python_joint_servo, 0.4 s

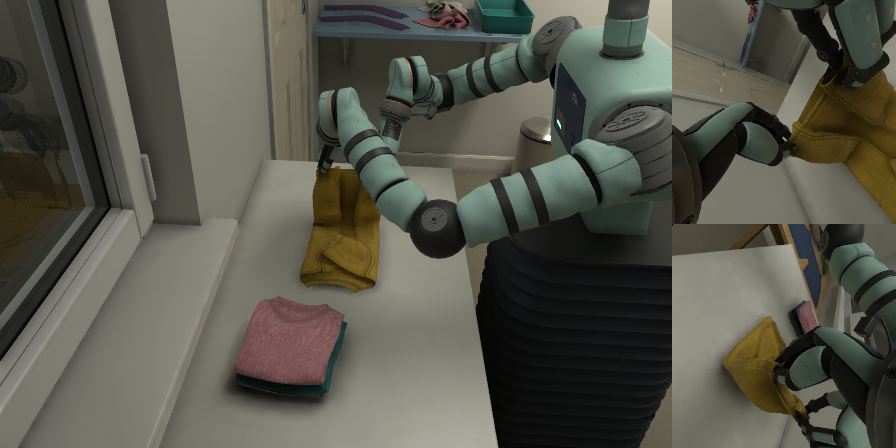R joints 55 34 -38 119 87 -99 9, 449 -29 944, 34 -8 -94, 5 100 -7, 2, tips 13 34 103, 17 49 104, 4 49 105. L joints 68 22 -39 83 90 -87 -16, 557 -35 944, 31 1 -95, 3 100 2, 1, tips 14 -36 102, 18 -50 105, 3 -48 104. Torso joints 231. Base. Camera 450 1002 1542, 6 -81 -58, -100 -8 1
right.servo_j([0.954, 0.599, -0.660, 2.073, 1.520, -1.724, 0.155])
right.gripper.move(0.002)
right.move_thumb(0.013, 0.034, 0.103)
right.move_index(0.017, 0.049, 0.104)
right.move_middle(0.004, 0.049, 0.105)
left.servo_j([1.182, 0.390, -0.678, 1.450, 1.578, -1.515, -0.276])
left.gripper.move(0.001)
left.move_thumb(0.014, -0.036, 0.102)
left.move_index(0.018, -0.050, 0.105)
left.move_middle(0.003, -0.048, 0.104)
torso.move(0.231)
base.move(0.000, 0.000, 0.000)

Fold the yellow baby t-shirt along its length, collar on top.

right.servo_j([1.126, 0.458, -0.799, 1.935, 1.520, -1.857, 0.302])
right.gripper.move(0.000)
right.move_thumb(0.013, 0.038, 0.101)
right.move_index(0.017, 0.045, 0.103)
right.move_middle(0.004, 0.047, 0.104)
left.servo_j([1.065, 0.492, -0.566, 1.506, 1.702, -1.472, -0.414])
left.gripper.move(0.000)
left.move_thumb(0.015, -0.048, 0.097)
left.move_index(0.017, -0.039, 0.101)
left.move_middle(0.003, -0.045, 0.102)
